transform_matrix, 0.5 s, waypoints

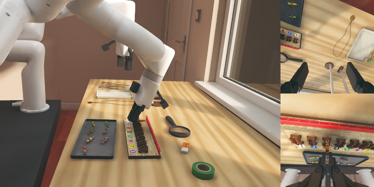R 470 18 67, -39 0 -92, 1 -100 0, 8. L 467 274 211, 0 0 -100, -21 98 0, 89. Camera 293 -813 392, 22 94 -27, 98 -21 5
right matrix: 0.922 0.014 -0.387 0.470 0.013 -1.000 -0.005 0.018 -0.387 -0.001 -0.922 0.067; gripper: 0.008
left matrix: -0.977 -0.211 -0.001 0.467 -0.211 0.977 0.001 0.274 0.001 0.001 -1.000 0.211; gripper: 0.089

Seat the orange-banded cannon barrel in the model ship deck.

right matrix: 0.920 -0.096 -0.380 0.472 -0.091 -0.995 0.033 0.021 -0.382 0.004 -0.924 0.063; gripper: 0.000
left matrix: -0.977 -0.211 -0.001 0.467 -0.211 0.977 0.000 0.274 0.001 0.001 -1.000 0.211
